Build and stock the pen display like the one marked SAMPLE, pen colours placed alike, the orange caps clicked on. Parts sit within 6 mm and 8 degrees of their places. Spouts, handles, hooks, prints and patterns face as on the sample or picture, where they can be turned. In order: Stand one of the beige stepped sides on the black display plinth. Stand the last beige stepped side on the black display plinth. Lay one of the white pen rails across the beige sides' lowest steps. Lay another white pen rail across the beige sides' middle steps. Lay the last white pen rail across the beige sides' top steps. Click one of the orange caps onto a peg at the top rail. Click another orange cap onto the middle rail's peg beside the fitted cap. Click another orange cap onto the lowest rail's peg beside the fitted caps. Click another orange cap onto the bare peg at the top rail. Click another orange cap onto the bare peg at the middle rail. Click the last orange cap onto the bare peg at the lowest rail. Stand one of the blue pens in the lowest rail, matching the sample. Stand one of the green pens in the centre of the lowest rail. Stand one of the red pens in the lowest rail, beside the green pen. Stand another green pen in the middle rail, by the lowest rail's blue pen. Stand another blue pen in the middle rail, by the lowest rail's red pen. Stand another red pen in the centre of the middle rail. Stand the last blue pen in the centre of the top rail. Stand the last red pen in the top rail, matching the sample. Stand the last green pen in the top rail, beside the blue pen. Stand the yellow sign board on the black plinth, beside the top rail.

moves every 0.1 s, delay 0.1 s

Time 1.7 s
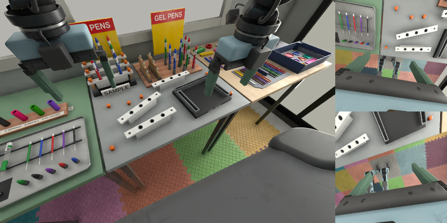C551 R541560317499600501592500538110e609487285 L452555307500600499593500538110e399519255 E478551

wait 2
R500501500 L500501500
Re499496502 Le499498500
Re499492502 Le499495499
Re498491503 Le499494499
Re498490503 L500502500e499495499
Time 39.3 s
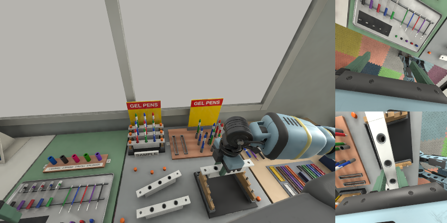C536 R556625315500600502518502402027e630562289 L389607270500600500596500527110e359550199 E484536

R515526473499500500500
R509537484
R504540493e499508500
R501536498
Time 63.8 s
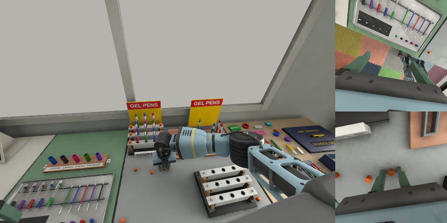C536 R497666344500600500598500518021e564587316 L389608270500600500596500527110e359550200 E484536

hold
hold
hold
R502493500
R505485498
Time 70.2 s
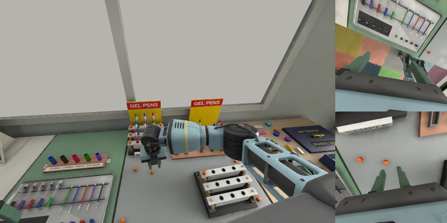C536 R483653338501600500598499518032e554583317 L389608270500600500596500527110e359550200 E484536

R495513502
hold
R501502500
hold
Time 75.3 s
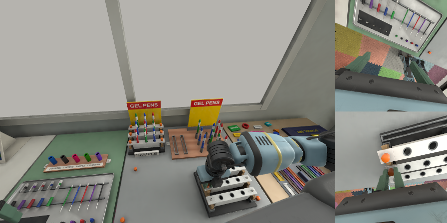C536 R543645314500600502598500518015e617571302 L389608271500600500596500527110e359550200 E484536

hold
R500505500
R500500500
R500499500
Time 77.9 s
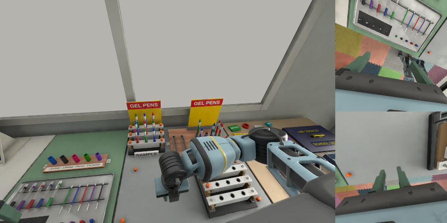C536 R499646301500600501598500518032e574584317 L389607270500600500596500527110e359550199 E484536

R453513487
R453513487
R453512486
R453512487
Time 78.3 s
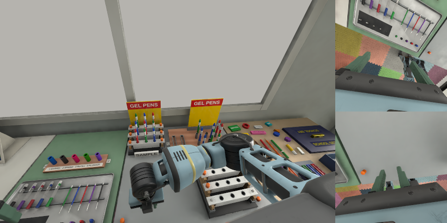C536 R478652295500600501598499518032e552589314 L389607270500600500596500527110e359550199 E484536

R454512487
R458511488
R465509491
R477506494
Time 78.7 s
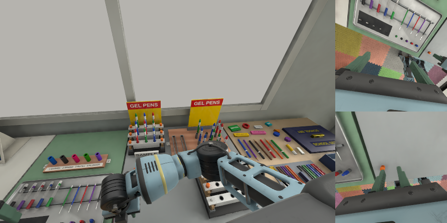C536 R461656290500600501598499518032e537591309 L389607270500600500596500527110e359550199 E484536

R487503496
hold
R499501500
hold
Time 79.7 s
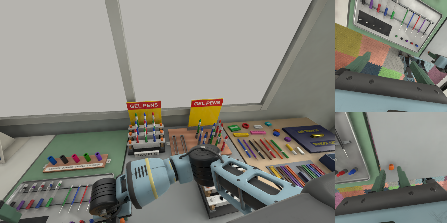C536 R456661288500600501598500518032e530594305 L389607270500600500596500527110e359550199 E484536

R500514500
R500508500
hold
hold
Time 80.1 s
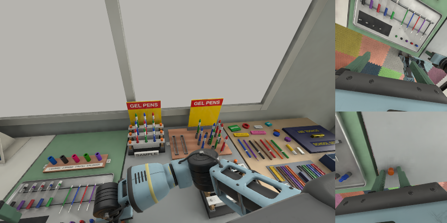C536 R456666288500600500598500518032e530595303 L389607270500600500596500527110e359550199 E484536

R500500500500500500468
hold
hold
hold
hold
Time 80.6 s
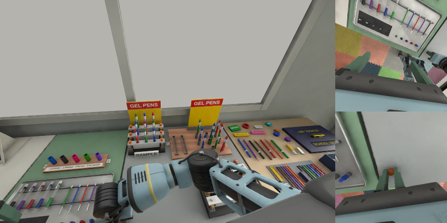C536 R456666288500600500598500518015e530595303 L389607270500600500596500527110e359550199 E484536

hold
R502493500
R507487501
R520484504
R534484505
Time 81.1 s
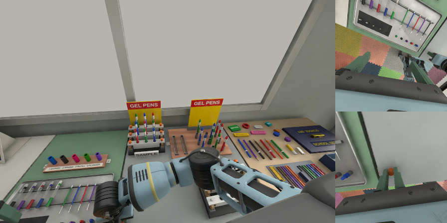C536 R458662289500600500598500518015e534593307 L389607270500600500596500527110e359550199 E484536

R545486506e542497516
R550489507e547497514
R551490507e549494512
R551490507e549492509
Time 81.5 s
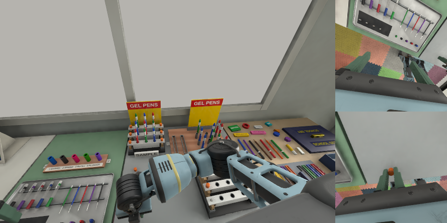C536 R478656292499600501598501518015e555591313 L389608270500600500596500527110e359550199 E484536

R552491508
R552491508
R551491507
R550491507
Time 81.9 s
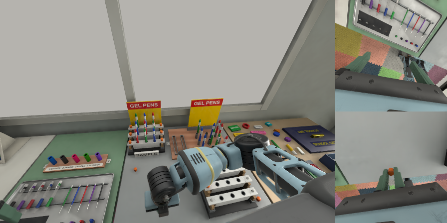C536 R501652295499600501598500518015e578586315 L389608270500600500596500527110e359550199 E484536

R551491508
R551491508
R551491507
R550491507
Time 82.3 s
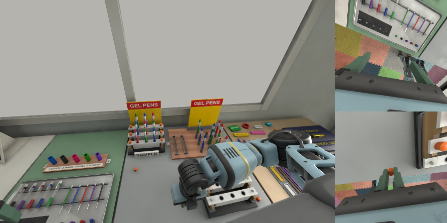C536 R521648298500600501598500518015e596580311 L389608270500600500596500527110e359550199 E484536

R545492506
R538493505
R526495504
R514497503
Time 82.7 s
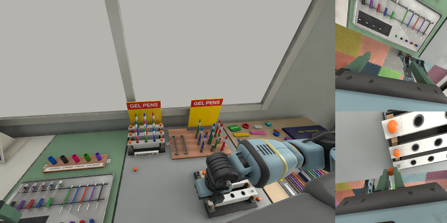C536 R541644301500600500598500518015e617572301 L389607270500600500596500527110e359550199 E484536

R506499502
hold
hold
R500500500
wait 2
R500506500
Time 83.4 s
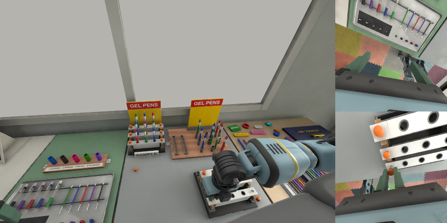C536 R545644302500600500598500518015e620570299 L389607270500600500596500527110e359550199 E484536

R500512500
R500515500
R500515500
R500512500
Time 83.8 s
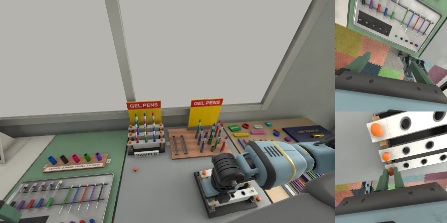C536 R545649302500600500598500518015e619572299 L389608270500600500596500527110e359550199 E484536

R500509500
R500509500499500500500
hold
hold
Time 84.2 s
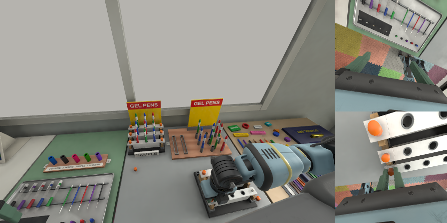C536 R545650303500600500598500518015e619573299 L389608270500600500596500527110e359550200 E484536

hold
R501504500
R501500500
R500499500
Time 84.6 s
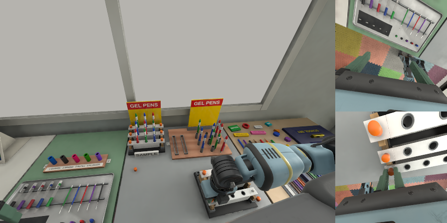C536 R546650302500600500598500518015e619573298 L389608270500600500596500527110e359550199 E484536

hold
hold
hold
R500499500500500500510
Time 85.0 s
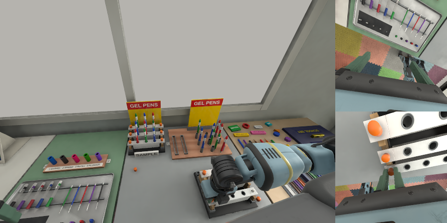C536 R545650302500600500598500518015e619573299 L389607270500600500596500527110e359550199 E484536

R500499500500500500509
hold
hold
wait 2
R500493500
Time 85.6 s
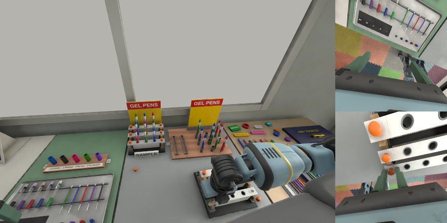C536 R545649302500600500598500518024e619572299 L389607270500600500596500527110e359550199 E484536

R501484501500501500508
R506474505499505500500
R512469512498510500500
R521475522498515501500
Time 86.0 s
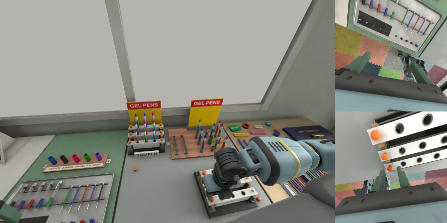C536 R548639305500600499599500510032e623567297 L389607270500600500596500527110e359550199 E484536

R529484530497517501500
R533491535497518501500
R534496537497518502500
R534498537497518502500
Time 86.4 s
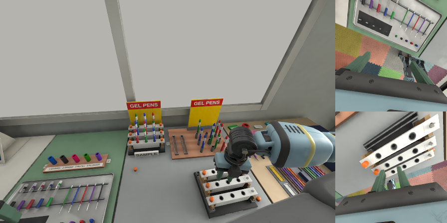C536 R562634319496600495598503483032e631561289 L389607270500600500596500527110e359550199 E484536

R535498536497518501500
R534498536498519501500e503493496
R534499536498519501500
R534498537497518501500
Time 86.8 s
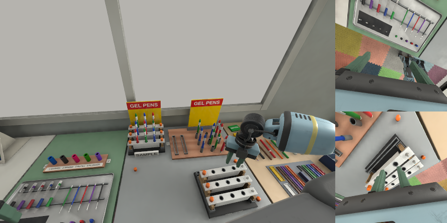C536 R577633336492599492589504455032e633558286 L389607270500600500596500527110e359550200 E484536

R535500537497518501500
R533505536498518501500
R530512533498517501500
R524526525497518501500
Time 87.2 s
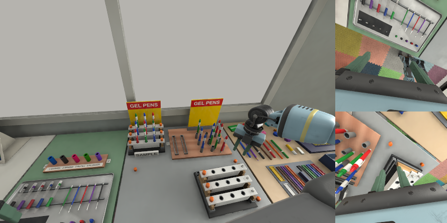C536 R592635351487599490574503432032e630560289 L389608270500600500596500527110e359550200 E484536

R515538516497518501500
R507543507498516500500
R502540502498514500500
R500528500499510500500
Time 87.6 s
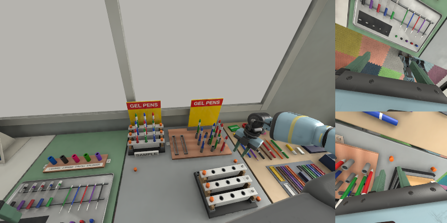C536 R596652356483598489555500416032e625567294 L389608270500600500596500527110e359550199 E484536

R499517500500505500500
R499508500e498500502
hold
hold
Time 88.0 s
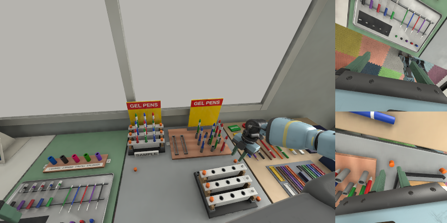C536 R596657356483598490551500414032e624568295 L389608270500600500596500527110e359550199 E484536

hold
hold
R502509499
R504518498500500501500
R503519498
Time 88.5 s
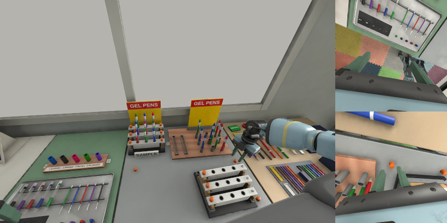C536 R597661355482598490551500414032e624570295 L389608270500600500596500527110e359550200 E484536

R500515500
R499508500
hold
R500500500
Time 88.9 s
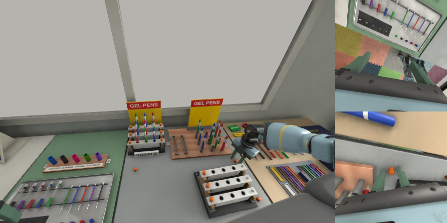C536 R597665355482598490551501414032e622572296 L389607270500600500596500527110e359550199 E484536

R500500500500500500468
hold
hold
hold
hold
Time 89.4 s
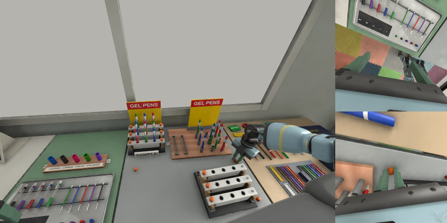C536 R597665355482598490551501414015e622572296 L389608270500600500596500527110e359550199 E484536

hold
R500494500
R500485500
R501472500
R500463498
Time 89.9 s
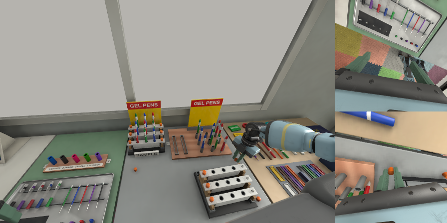C536 R597658355482598490551501414015e625568294 L389608270500600500596500527110e359550199 E484536

R496456492
R493455483
R488463472
R484473463
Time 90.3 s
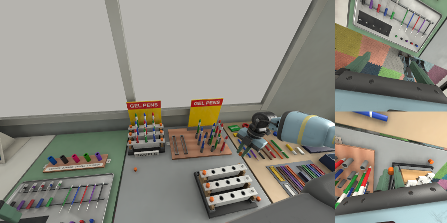C536 R594640348482598491551501414015e633560286 L389608270500600500596500527110e359550199 E484536

R484481462
R486487467
R490493477
R494496487
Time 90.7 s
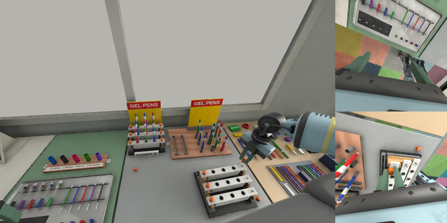C536 R588633335482598491551501414015e637556279 L389608270500600500596500527110e359550200 E484536

R497498495
hold
R500500500
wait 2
R501506500
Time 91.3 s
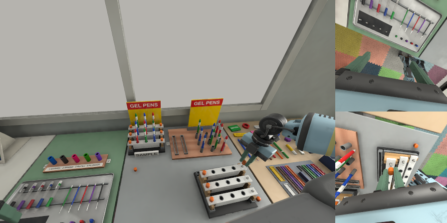C536 R587633332482598490551501414015e638556277 L389608270500600500596500527110e359550199 E484536

R502512500
R502515501
R501516500
R500514500
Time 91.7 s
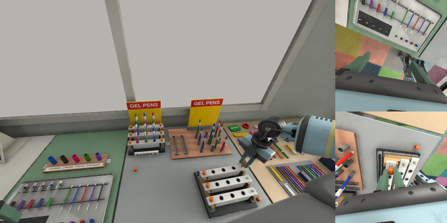C536 R588638333482598490551501414015e638557278 L389608270500600500596500527110e359550199 E484536

R500511500
hold
R501511500
hold
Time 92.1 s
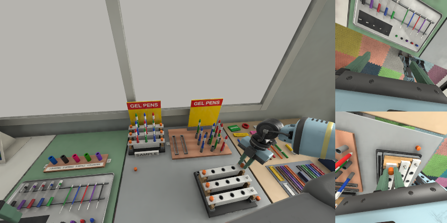C536 R588639333482598490551501414015e638557279 L389608271500600500596500527110e359550200 E484536

hold
R500505500
R500501500
R500500500
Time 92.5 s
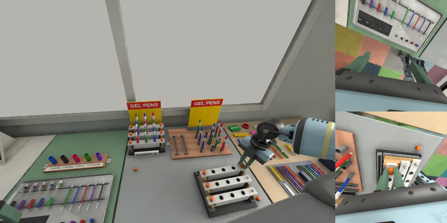C536 R588639333482598490551501414015e638557278 L389608270500600500596500527110e359550200 E484536

R500499500
hold
hold
R500499500500500500510
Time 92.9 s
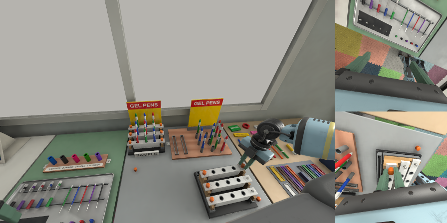C536 R588639332482598490551501414015e638557278 L389607270500600500596500527110e359550199 E484536

R500500500500500500508
hold
hold
R500500500
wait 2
R500493500
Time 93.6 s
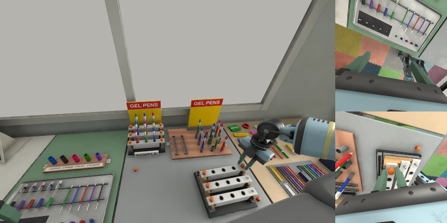C536 R588638333482598490551501414023e638557278 L389607270500600500596500527110e359550199 E484536

R498486500500500500508
R490481501501497500500
R479481502502494499500
R465491502503490498500
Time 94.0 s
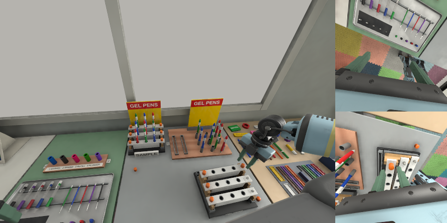C536 R585632333482598491553502415031e637556279 L389607270500600500596500527110e359550200 E484536

R454501503504488498500e483508528
R449507504504487498500e478508534
R449509504505486498500
R449511503505486498500
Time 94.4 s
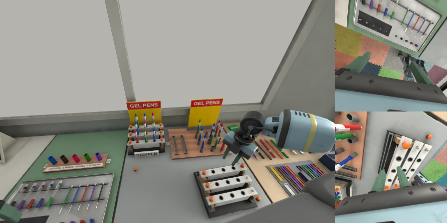C536 R564633334487599494568504427031e628560292 L389608270500600500596500527110e359550200 E484536

R449510504505487498500
R449510504504487498500
R448511504504486498500
R449511504505486498500
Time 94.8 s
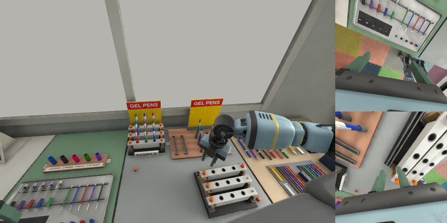C536 R544637336491600498581506441031e617565303 L389607270500600500596500527110e359550200 E484536

R449510504505487498500
R449510504505487498500e454508523
R449510504505486498500
R448510504505486498500
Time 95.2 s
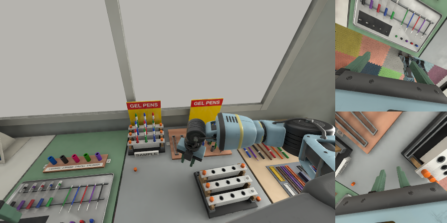C536 R518642338495600504592506462031e591571317 L389607270500600500596500527110e359550200 E484536

R448510504505486498500
R449510504505487498500
R449510505505487498500
R448510505505486499500
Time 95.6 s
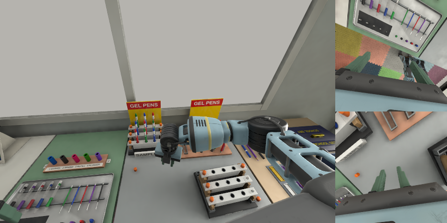C536 R495647339497599510598505483031e568575321 L389608270500600500596500527110e359550200 E484536

R448510504505486499500
R448510504505487498500
R449510504505487498500
R454512504504488498500
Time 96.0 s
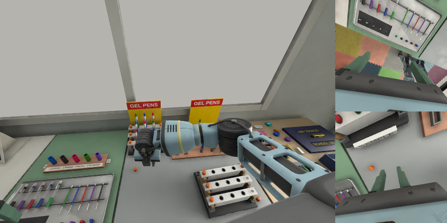C536 R472651341497599517600502504031e544577318 L389608270500600500596500527110e359550200 E484536

R463514503504490499500
R477512502503493500500
R490510501501496500500
R497506501
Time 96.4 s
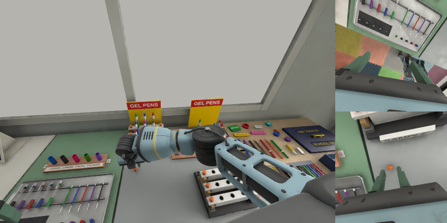C536 R458656342497598521598500518031e531580313 L389608270500600500596500527110e359550200 E484536

hold
hold
hold
hold
R501510501
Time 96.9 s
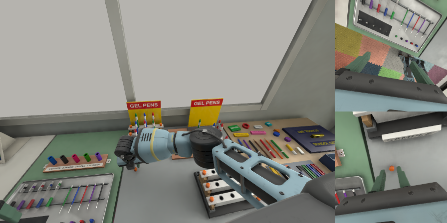C536 R458657342496598521598500518031e531580312 L389608270500600500596500527110e359550200 E484536

R501519502
R500520501501500500500
R500514501
R500508500
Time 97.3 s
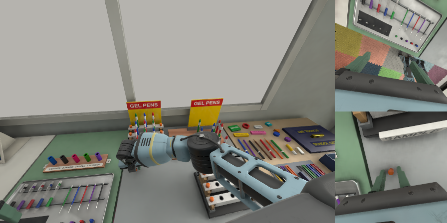C536 R458665343496598521598500518031e529584310 L389608270500600500596500527110e359550199 E484536

R500502500
hold
R500500500500500500468
R500500500
hold
